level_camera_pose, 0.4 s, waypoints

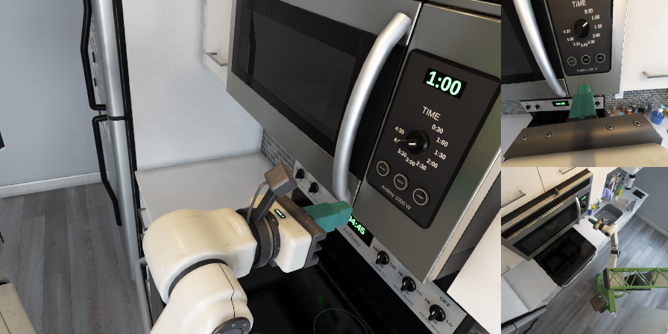R 154 297 361, 87 8 49, 50 -6 -87, 0. Camera 1815, 6 54 84, 99 -10 0
R539574340587508549550494413000

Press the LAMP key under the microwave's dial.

R548572337590500544544500410000
